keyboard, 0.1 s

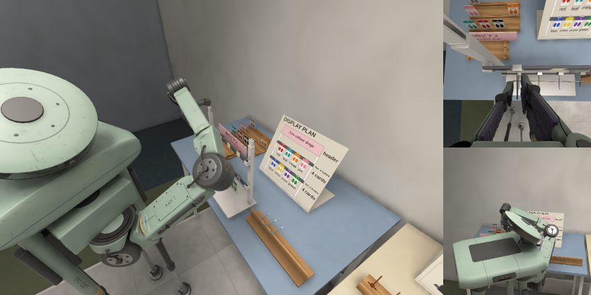R -102 479 764, 29 93 21, 49 4 -87, 14. Base. Camera 747, -4 60 80, 100 7 0

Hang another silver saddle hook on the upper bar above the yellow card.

> a1 r2 z2
